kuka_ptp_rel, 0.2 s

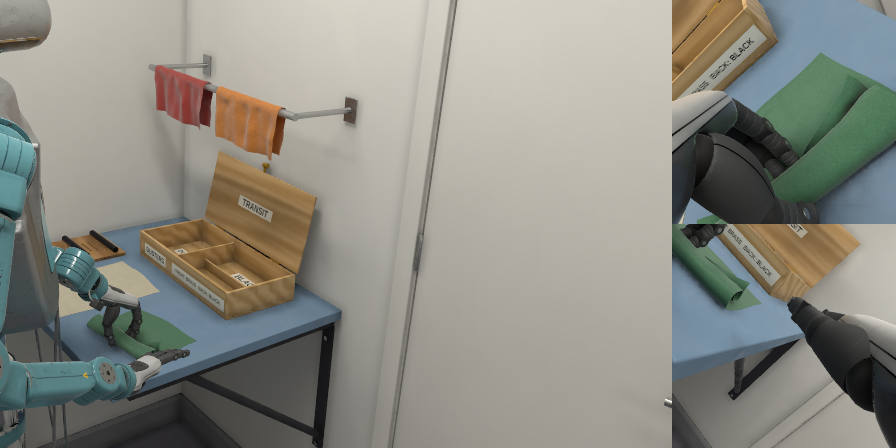R joints -21 37 -30 103 -23 -3 42, 297 -174 801, 34 22 -92, 77 50 40, 30, tips 55 104 74, 26 143 97, 4 154 102. L joints -3 7 -53 103 -37 -83 75, 292 50 818, 1 0 -100, -94 -35 -1, 33, tips 14 -19 125, 22 -66 126, 4 -67 126. Torso joints 426. Base. Camera -52 -1382 1675, 49 80 -36, 87 -49 9

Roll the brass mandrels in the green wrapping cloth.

R: GRIP(29.8)
L: PTP_REL {A1 -1.10, A2 -0.66, A3 -0.09, A4 0.05, A5 -1.61, A6 -1.04, A7 1.64}
L: GRIP(18.2)
